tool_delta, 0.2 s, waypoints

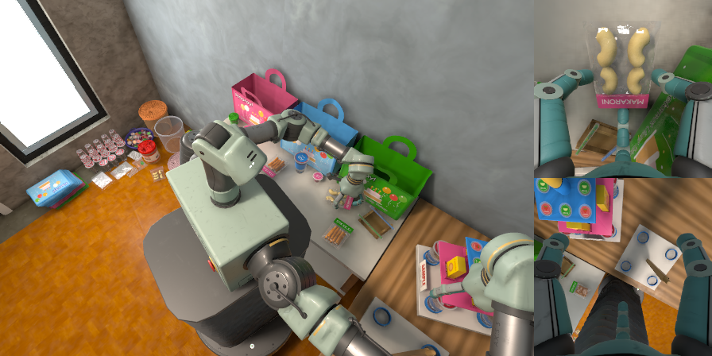R 452 658 134, 30 95 -1, -64 19 -75, 142, tips 0 -82 147, 71 41 147, -71 41 147. L 317 1014 591, -1 100 0, -9 0 100, 76, tips 0 49 146, 42 -26 146, -34 -19 146. Base. Camera 1033, 0 82 57, 100 0 0

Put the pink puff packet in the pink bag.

R500500500 L511504455500500500484t500494499i494506499m501501500 B500500500
